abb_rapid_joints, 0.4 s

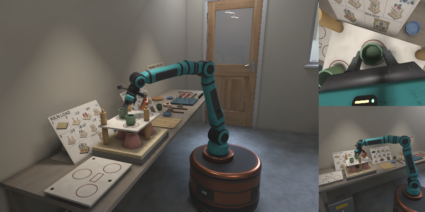R joints -31 12 85 -13 57 -152, 780 385 230, 46 6 -88, 13 -99 0, 57. Base. Camera 533 1759 648, 1 -96 -27, -100 0 -3
MoveAbsJ [-31.1,11.8,85.2,-12.9,57.5,-152.1], vmax, fine, tool0;
g_MoveTo 57.0;
Set_base [0.0,0.0,0.0];

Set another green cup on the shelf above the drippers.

MoveAbsJ [-31.1,11.8,85.4,-12.6,57.3,-152.7], vmax, fine, tool0;
g_MoveTo 75.0;
